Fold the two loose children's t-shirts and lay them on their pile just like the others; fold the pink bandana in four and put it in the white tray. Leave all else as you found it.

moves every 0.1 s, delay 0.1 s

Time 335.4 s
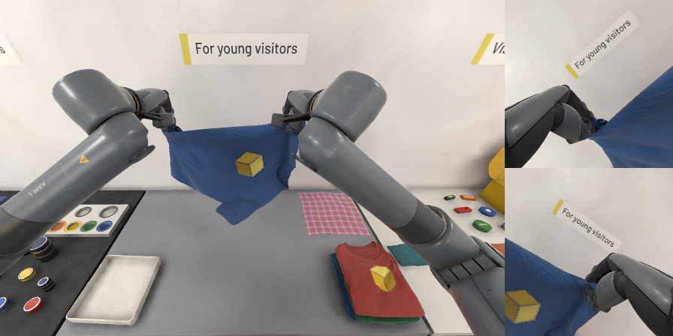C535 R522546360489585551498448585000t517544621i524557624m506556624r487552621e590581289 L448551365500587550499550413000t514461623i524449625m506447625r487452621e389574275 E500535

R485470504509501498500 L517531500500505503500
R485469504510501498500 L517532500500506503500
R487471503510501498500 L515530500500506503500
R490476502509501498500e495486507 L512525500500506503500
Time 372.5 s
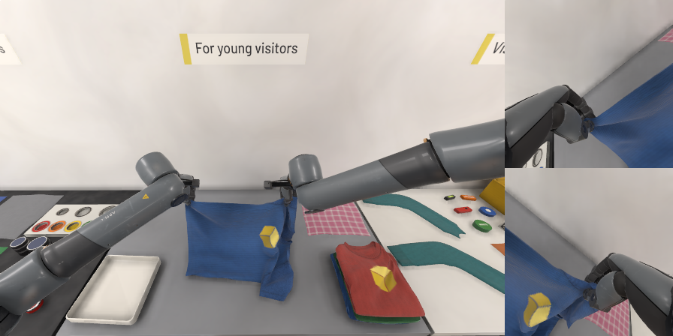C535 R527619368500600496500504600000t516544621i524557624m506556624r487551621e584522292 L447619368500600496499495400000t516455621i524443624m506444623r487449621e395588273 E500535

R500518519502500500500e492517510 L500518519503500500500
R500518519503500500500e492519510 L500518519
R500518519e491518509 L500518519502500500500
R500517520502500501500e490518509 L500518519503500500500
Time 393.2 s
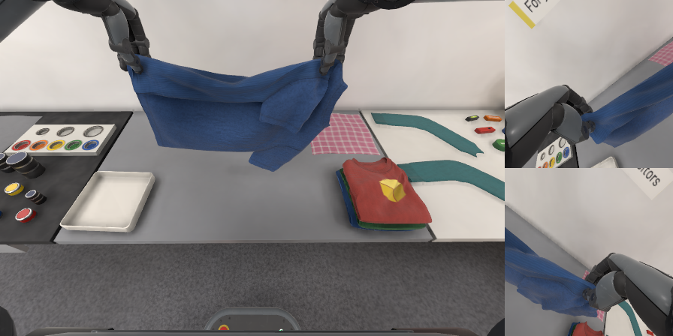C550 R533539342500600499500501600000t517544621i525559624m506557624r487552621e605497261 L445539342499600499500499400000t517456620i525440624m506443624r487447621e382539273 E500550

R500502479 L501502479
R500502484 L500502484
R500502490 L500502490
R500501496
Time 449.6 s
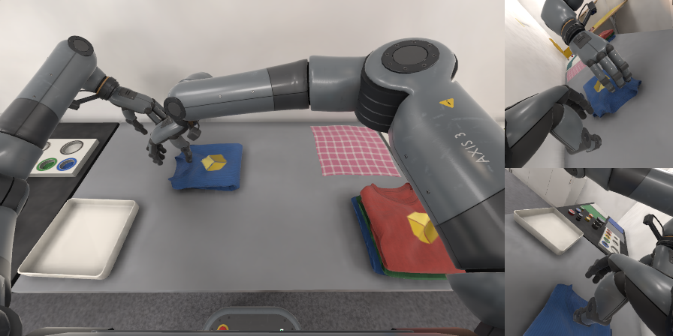C550 R445601343497600501400497500064t517507624i527587625m506587624r484587621e547530308 L421599370510599502401510500042t516482624i526424625m506424625r485424621e395563286 E500550

R517503506500500499500t500492500i501507500m500508500r499508500 L496496501r500499500
R517505506t500497500i500503500m500503500r500503500 L496496501r500498500
R518507506499500499500t500492500i501508500m500507500r499507500 L496496501499500500500m500499500
R518509506499500498500t500497500i500503500m500503500r500503500e510501499 L497496501t500502500i500498500m500499500
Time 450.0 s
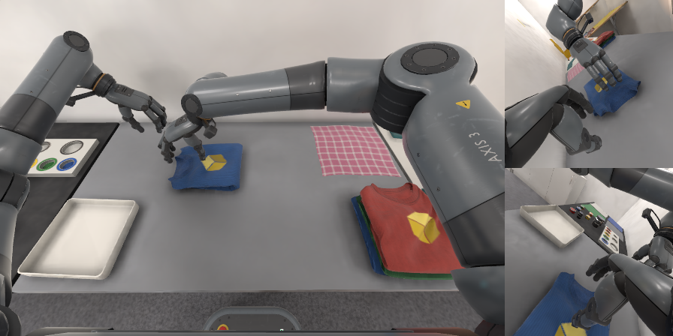C550 R452602346497600501400497500076t517500624i528593625m506593624r483593621e553531308 L419597371510599501401510500045t516484624i526422625m506422625r485422621e395562287 E500550

R519509506t500492499i501507500m500508500r499508500e509500500 L497497501m500499500r500499500
R518510505t500496500i500503500m500504500r500504500 L496497501m500499500r500499500
R516509505500500499500t500494499i500504500m500507500r499506500 L497497501m500499500
R513508504t500498500i500502500m500503500r500502499 L499497501t501501500m500499500r500499500
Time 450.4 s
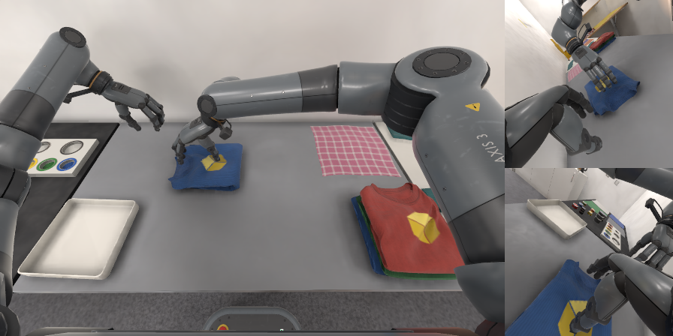C550 R460606349499600500400499500091t516493623i528600625m506600625r483600622e558533308 L418596371510599500401510500048t516485624i526421625m506421625r485421621e396561288 E500550

R510506503t500497499i500504499m500504500r500504499 L499498501
R507504502 L499499500499500500500
Rr500502500
hold
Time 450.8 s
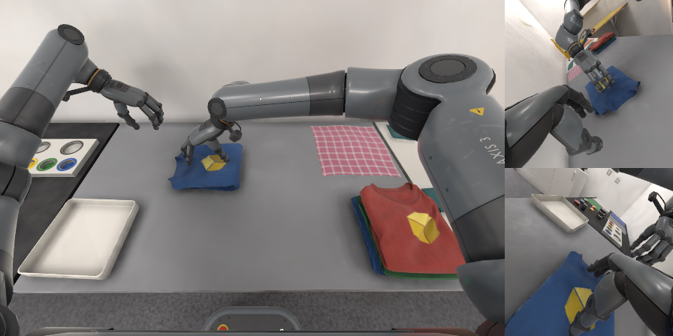C550 R465609350499600500400499500096t516489622i529604624m506604625r482604621e561534308 L417595371510599500401510500049t517486624i526421625m506420625r484420621e396560289 E500550

R500500499
hold
R500501500
R500505500
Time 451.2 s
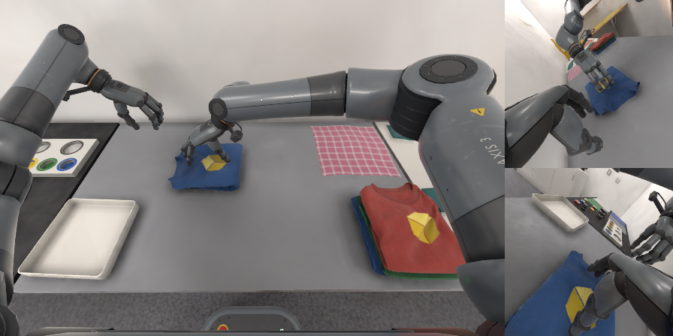C550 R465609350499600500400499500096t516489622i529604624m506605625r482605621e561534308 L417595371510599499401510500049t517486624i526421625m506420625r484420621e397560289 E500550

R500509500
R500511500
R500512500
R501512500
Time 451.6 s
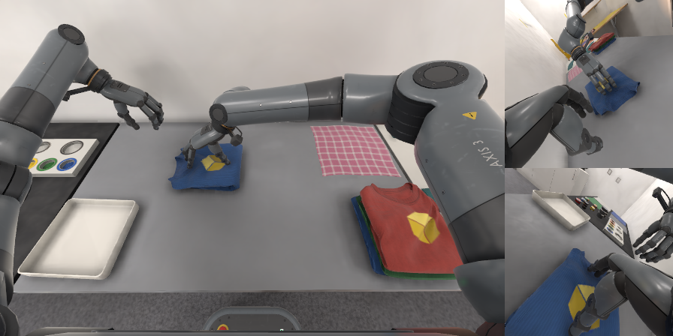C550 R465613350499600500400499500096t516489622i529604624m506605625r482605621e561536308 L417595371510599499401510500049t517486624i526421625m506420625r484420621e397560289 E500550

R501511500
R500507500
R500503499
R500502499
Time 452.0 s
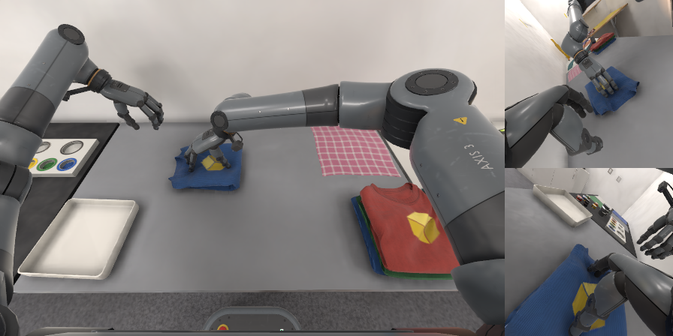C550 R465617351499600500400499500096t516489622i529604624m506605625r482605621e560539309 L417595371510599499401510500049t517486624i526421625m506420625r484420621e396560289 E500550

R500502500500501500500
R501501500500504500500
R502500499500507499500t501500500
R504501499501512499500
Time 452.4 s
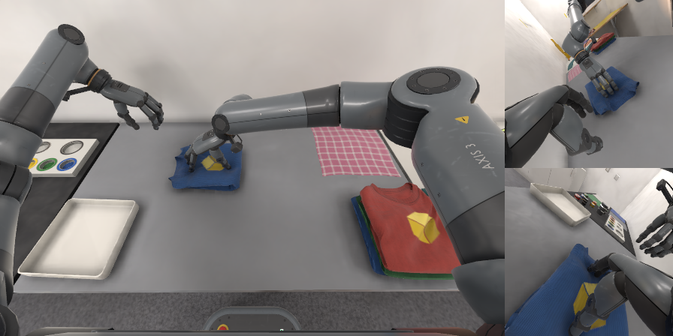C550 R465617350499600500400499504096t516489622i529605624m506605625r482605621e560538309 L417595371510599499401510500049t517486624i526421625m506420625r484420621e396560289 E500550

R505501499501515500500
R505501499500516500500
R505501499500517500500
R505501499501517500500i500499500
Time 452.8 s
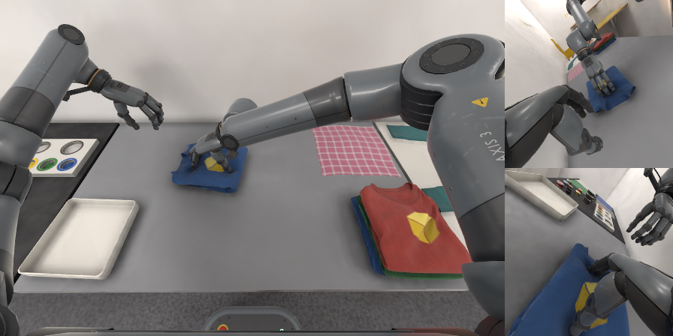C550 R467617350499600501403499526096t517489622i529605624m506606624r482605621e560529308 L417595371510599499401510500049t517486624i526421625m506420625r484420621e396560289 E500550

R505501498500516499500
R505501497499516499500
R505502498500517500500
R505502499501517501500i500503499
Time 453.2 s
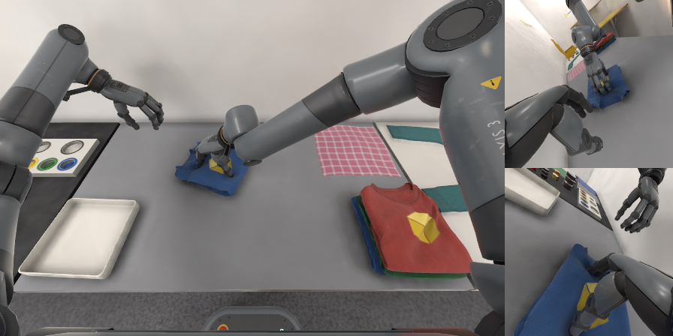C550 R469617349500600500412500548096t517489622i529601625m506605624r482605621e557519305 L417595372511599499401511500049t517486624i526421625m506420625r484420621e397560289 E500550

R505502500500517500500m500499500
R504502499500517500500i500504498
R504502498500517500500
R505502499500517500500i500504498
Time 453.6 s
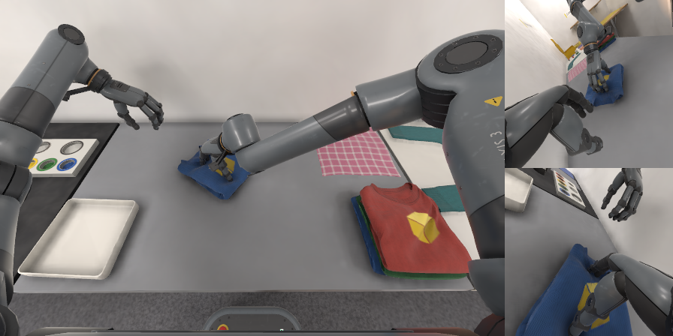C550 R471618348499600501427499568096t517489622i529603625m506605624r482605621e565528307 L417595371510599499401510500049t517486624i526421625m506420625r484420621e397560289 E500550

R505501500500517499500
R505501499500517499500
R504502498500517499500
R505502498500517499500i500505498
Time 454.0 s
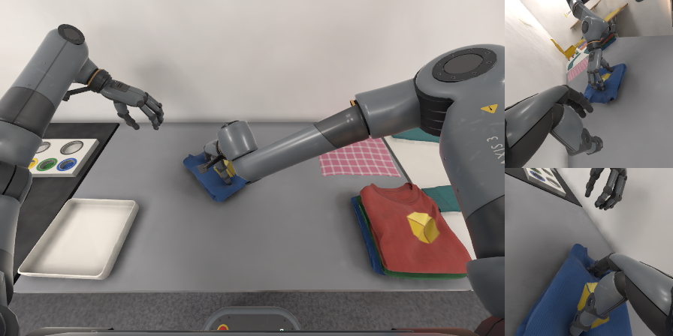C550 R473618347500600501446499584096t517489622i529603624m506605624r482605621e567532307 L417595371510599499401510500049t517486624i526421625m506420625r484420621e397560289 E500550

R505502499500517500500
R505502499500517500500
R505502498499516499500
R505502498499517499500
